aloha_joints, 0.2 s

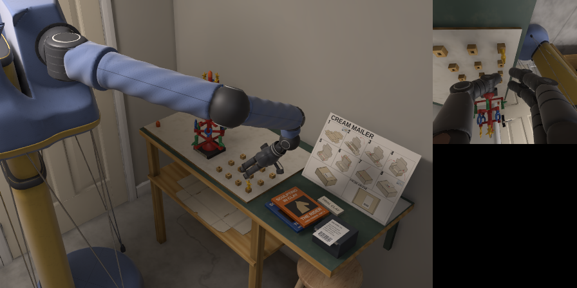R joints 85 59 -116 85 -61 37 -72, 660 -439 115, -28 54 -80, -96 -19 20, 13, tips 0 -19 177, 15 17 178, -15 17 178. Torso joints 894. Base. Camera -224 -1682 1300, 42 71 -57, 86 -51 -1
[1.492, 1.037, -2.025, 1.482, -1.062, 0.645, -1.252, 0.09, 0.000, -0.019, 0.177, 0.015, 0.017, 0.178, -0.015, 0.017, 0.178, 0.894, 0.000, 0.000, 0.000]

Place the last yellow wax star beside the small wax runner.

[1.476, 1.023, -2.043, 1.442, -1.058, 0.660, -1.315, 0.09, 0.000, -0.019, 0.177, 0.015, 0.017, 0.178, -0.015, 0.017, 0.178, 0.894, 0.000, 0.000, 0.000]
